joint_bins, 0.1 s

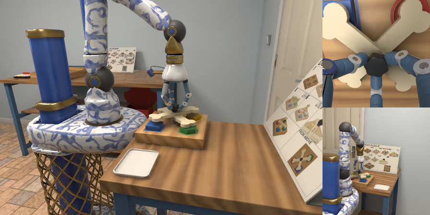R joints -9 -1 -12 128 -1 53 -60, 370 -19 109, 0 0 -100, 54 84 -1, 28, tips 0 -22 146, 19 11 147, -19 11 146. Torso joints 510. Base. Camera 524 -727 336, -26 91 -31, 96 27 -2

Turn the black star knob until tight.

129 128 128 128 129 127 169 24 128 128 128 128 128 128 128 128 128 128 128 128 128
